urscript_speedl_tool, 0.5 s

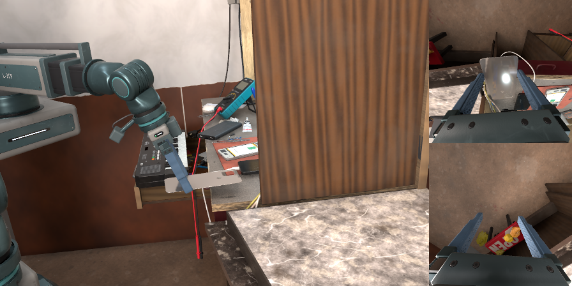R -239 382 320, 0 100 0, 67 0 74, 80. L -96 368 801, 33 94 5, -18 1 98, 74. Camera 413, -3 34 94, 100 8 0

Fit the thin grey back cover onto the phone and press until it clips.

speedl(in_tool([0.000, 0.000, 0.000, 0.00, 0.00, 0.00]), a=5) # right
rq_move(0) # right
speedl(in_tool([-0.113, 0.190, 0.039, -0.05, 0.01, -0.13]), a=5) # left
rq_move(30) # left
